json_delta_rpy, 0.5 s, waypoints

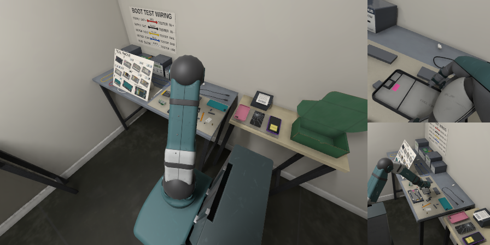R 337 -547 921, 41 -4 -91, -8 -100 0, 43, tips 15 8 125, 16 88 126, 6 44 63. Base. Head -59 50. Camera -21 107 1540, 33 -55 -77, -86 -51 0

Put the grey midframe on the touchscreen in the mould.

{"arm": {"position": {"x": -4.7, "y": 91.9, "z": -25.5}, "rotation": {"roll": 0.8, "pitch": -0.5, "yaw": 2.4}, "grip": 0.29, "thumb": {"thumb_x": 0.8, "thumb_y": 10.5, "thumb_z": -0.2}, "index": {"index_x": 0.5, "index_y": -9.7, "index_z": 0.0}, "middle": {"middle_x": 0.0, "middle_y": 0.1, "middle_z": 0.0}}, "base": {"forward": -0.1, "left": 0.0, "turn_left": 0.0}, "head": {"pan": 0.1, "tilt": 0.1}}
